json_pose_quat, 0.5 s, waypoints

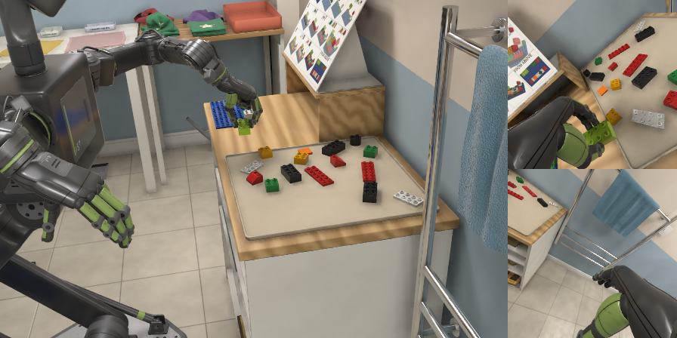R 241 -441 242, 0 0 -100, 100 0 0, 96, tips 15 -12 123, 21 106 124, 4 106 125, -13 107 122, -28 104 102. L 439 278 98, -2 1 -100, -99 -16 2, 25, tips 15 -25 124, 24 -65 125, 7 -66 125, -10 -42 56, -22 -42 51. Base. Camera 521 -1093 679, -4 88 -47, 100 1 -6
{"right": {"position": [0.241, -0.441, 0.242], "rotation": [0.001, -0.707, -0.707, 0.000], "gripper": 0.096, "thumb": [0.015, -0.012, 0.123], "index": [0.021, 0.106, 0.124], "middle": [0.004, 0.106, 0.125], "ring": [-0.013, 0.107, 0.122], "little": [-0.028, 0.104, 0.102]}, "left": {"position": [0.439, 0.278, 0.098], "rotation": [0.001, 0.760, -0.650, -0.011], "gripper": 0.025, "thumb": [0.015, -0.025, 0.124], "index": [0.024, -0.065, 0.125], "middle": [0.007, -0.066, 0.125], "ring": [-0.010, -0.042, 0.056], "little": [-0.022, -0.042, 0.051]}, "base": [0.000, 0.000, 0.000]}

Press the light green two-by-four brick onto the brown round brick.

{"right": {"position": [0.240, -0.440, 0.243], "rotation": [0.000, -0.707, -0.707, 0.001]}, "left": {"position": [0.430, 0.477, 0.099], "rotation": [0.002, 0.769, -0.639, -0.006], "gripper": 0.010, "thumb": [0.020, -0.067, 0.106], "index": [0.021, -0.043, 0.116], "middle": [0.006, -0.046, 0.116], "ring": [-0.010, -0.043, 0.056]}}
